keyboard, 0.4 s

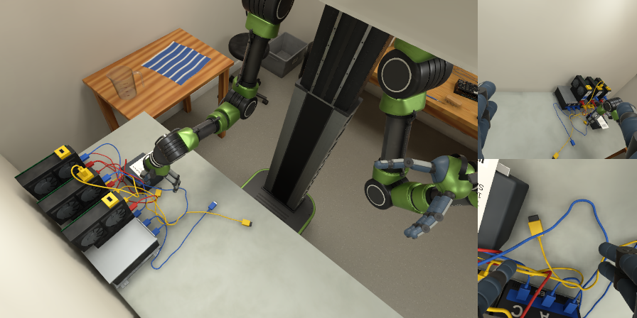R -216 963 514, 2 99 -10, 99 -3 -16, 89, tips 0 -54 145, 12 52 146, -12 52 147. L 364 509 261, -91 30 -29, -38 -34 86, 126, tips 0 75 145, 12 -74 147, -12 -74 147. Base. Camera 1934, 6 83 55, 100 -7 0

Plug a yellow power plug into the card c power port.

R> f2 s1 i2 q1 L> d1
